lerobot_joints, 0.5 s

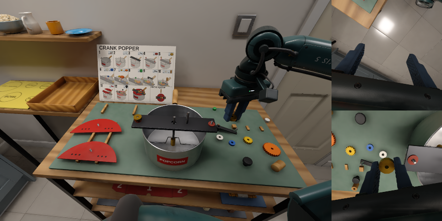R joints 111 70 -99 121 -78 96 -130, 370 -293 1022, -1 0 -100, -1 100 0, 26. L joints 138 77 -126 117 -76 95 -48, 364 360 1032, 0 -1 -100, -100 -8 0, 78. Torso joints 376. Base. Head -13 41. Camera 112 -19 1313, 74 -17 -65, -23 -97 0
{"right_j1.pos": 111.4, "right_j2.pos": 69.5, "right_j3.pos": -98.8, "right_j4.pos": 120.6, "right_j5.pos": -77.6, "right_j6.pos": 96.3, "right_j7.pos": -129.6, "right_grip.pos": 24, "left_j1.pos": 138.1, "left_j2.pos": 77.2, "left_j3.pos": -126.0, "left_j4.pos": 117.2, "left_j5.pos": -76.1, "left_j6.pos": 95.2, "left_j7.pos": -47.7, "left_grip.pos": 71, "t1.pos": 375.8, "forward.pos": 0.0, "left.pos": 0.0, "turn_left.pos": 0.0, "pan.pos": -13.1, "tilt.pos": 40.6}

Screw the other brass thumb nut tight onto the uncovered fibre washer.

{"right_j1.pos": 108.2, "right_j2.pos": 56.6, "right_j3.pos": -96.5, "right_j4.pos": 114.4, "right_j5.pos": -76.8, "right_j6.pos": 94.0, "right_j7.pos": -140.7, "right_grip.pos": 0, "left_j1.pos": 138.2, "left_j2.pos": 77.2, "left_j3.pos": -126.0, "left_j4.pos": 117.3, "left_j5.pos": -76.1, "left_j6.pos": 95.3, "left_j7.pos": -47.7, "left_grip.pos": 71, "t1.pos": 376.0, "forward.pos": 0.1, "left.pos": 0.0, "turn_left.pos": 0.0, "pan.pos": -13.0, "tilt.pos": 40.6}
